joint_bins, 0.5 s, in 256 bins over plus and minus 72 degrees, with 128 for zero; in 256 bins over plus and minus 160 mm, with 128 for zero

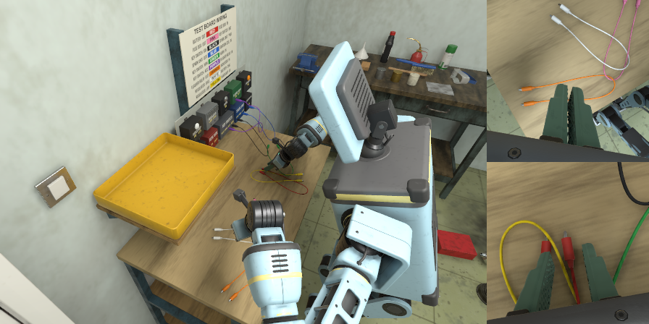R joints 101 56 -103 126 30 -69 86, 502 -240 35, 61 -1 -79, -1 -100 0, 31. L joints 118 87 -64 140 -74 83 -164, 352 299 276, 34 -28 -90, -64 -77 0, 4. Torso joints 427. Base. Camera 143 738 981, 34 -67 -66, -89 -46 1

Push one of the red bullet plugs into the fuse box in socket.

126 126 128 122 127 132 127 71 128 128 128 128 128 128 128 16 128 128 128 128
